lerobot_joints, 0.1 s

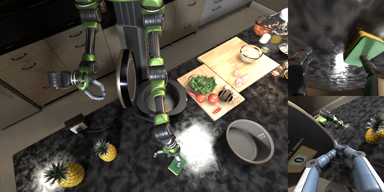R joints -8 53 84 91 -107 88, 656 73 315, 21 78 -59, 78 -49 -38, 0, tips 0 -3 144, 12 5 146, -12 5 146. L joints 16 65 29 151 61 76, 849 458 42, 34 -10 -94, 22 98 -2, 121, tips 0 71 145, 12 -67 147, -12 -67 147. Torso joints 574. Camera 991 412 967, -49 -17 -86, -23 97 -6
{"right_j1.pos": -8.1, "right_j2.pos": 52.8, "right_j3.pos": 83.5, "right_j4.pos": 90.5, "right_j5.pos": -106.9, "right_j6.pos": 87.9, "right_grip.pos": 0, "right_thumb_x.pos": 0.0, "right_thumb_y.pos": -3.3, "right_thumb_z.pos": 144.1, "right_index_x.pos": 11.5, "right_index_y.pos": 5.1, "right_index_z.pos": 146.1, "right_middle_x.pos": -11.5, "right_middle_y.pos": 5.0, "right_middle_z.pos": 146.1, "left_j1.pos": 15.7, "left_j2.pos": 65.0, "left_j3.pos": 28.5, "left_j4.pos": 150.9, "left_j5.pos": 60.7, "left_j6.pos": 76.3, "left_grip.pos": 96, "left_thumb_x.pos": 0.0, "left_thumb_y.pos": 70.7, "left_thumb_z.pos": 145.2, "left_index_x.pos": 11.5, "left_index_y.pos": -67.3, "left_index_z.pos": 146.8, "left_middle_x.pos": -11.5, "left_middle_y.pos": -67.3, "left_middle_z.pos": 146.8, "t1.pos": 574.3}

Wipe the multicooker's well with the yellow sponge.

{"right_j1.pos": -8.1, "right_j2.pos": 52.8, "right_j3.pos": 83.5, "right_j4.pos": 90.5, "right_j5.pos": -106.9, "right_j6.pos": 87.9, "right_grip.pos": 0, "right_thumb_x.pos": 0.0, "right_thumb_y.pos": -2.5, "right_thumb_z.pos": 144.0, "right_index_x.pos": 11.5, "right_index_y.pos": 4.7, "right_index_z.pos": 145.4, "right_middle_x.pos": -11.5, "right_middle_y.pos": 4.7, "right_middle_z.pos": 145.4, "left_j1.pos": 15.8, "left_j2.pos": 68.2, "left_j3.pos": 23.7, "left_j4.pos": 152.7, "left_j5.pos": 63.5, "left_j6.pos": 74.5, "left_grip.pos": 94, "left_thumb_x.pos": 0.0, "left_thumb_y.pos": 68.5, "left_thumb_z.pos": 146.1, "left_index_x.pos": 11.5, "left_index_y.pos": -67.7, "left_index_z.pos": 146.7, "left_middle_x.pos": -11.5, "left_middle_y.pos": -67.7, "left_middle_z.pos": 146.7, "t1.pos": 574.3}
